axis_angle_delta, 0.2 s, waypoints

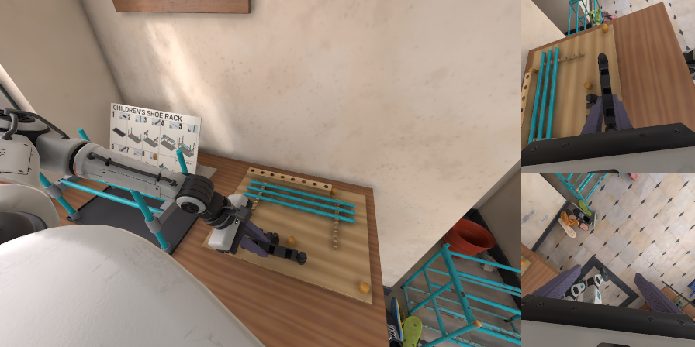R 300 -420 266, 0 0 -100, -57 -82 0, 128. L 368 238 65, 37 -38 -85, -89 -39 -22, 22. Base. Head 40 40. Camera 135 55 574, 59 49 -64, 64 -77 0

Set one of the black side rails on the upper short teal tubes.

right position: 0.0 0.0 0.0
left position: 0.0 2.2 4.1; rotation: -0.09 0.11 0.99 3.5; gripper: 0.0
head: -0.1 0.0
